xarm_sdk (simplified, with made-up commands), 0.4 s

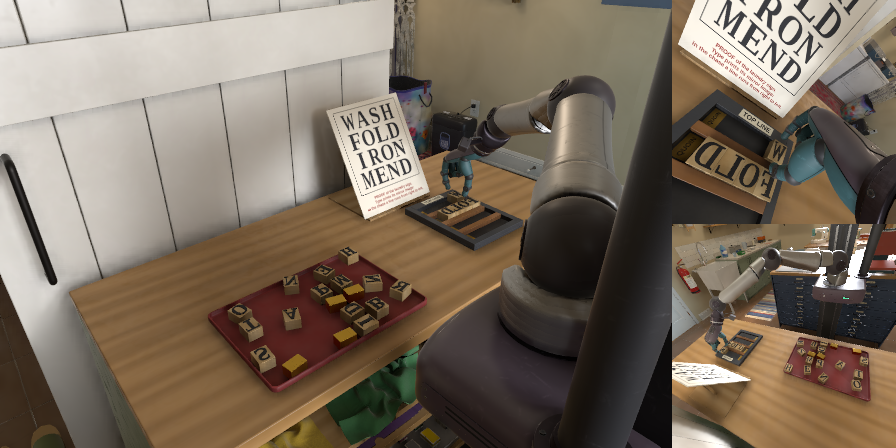R 612 -482 49, 0 -2 -100, 100 -2 0, 27, tips 15 16 124, 15 73 125, 7 44 63, -10 42 56, -22 42 51. Base. Camera -162 501 636, 70 -52 -49, -62 -79 -3
arm.set_servo_cartesian([611.6, -481.6, 48.8, 180.0, 0.9, 88.8])
arm.set_gripper_position(243)
arm.move_thumb(14.6, 16.0, 124.5)
arm.move_index(15.2, 72.6, 125.3)
arm.move_middle(6.8, 44.5, 62.7)
arm.move_ring(-10.0, 42.5, 56.0)
arm.move_little(-22.1, 41.9, 50.5)
base.move(0.0, 0.0, 0.0)

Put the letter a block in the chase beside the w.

arm.set_servo_cartesian([598.8, -415.7, 79.4, 180.1, 0.8, 105.6])
arm.set_gripper_position(214)
arm.move_thumb(14.7, 18.8, 124.4)
arm.move_index(15.2, 73.6, 125.3)
arm.move_middle(6.3, 43.3, 72.0)
arm.move_ring(-9.9, 40.5, 62.0)
arm.move_little(-21.1, 39.7, 56.4)
base.move(-0.1, -0.1, 0.0)
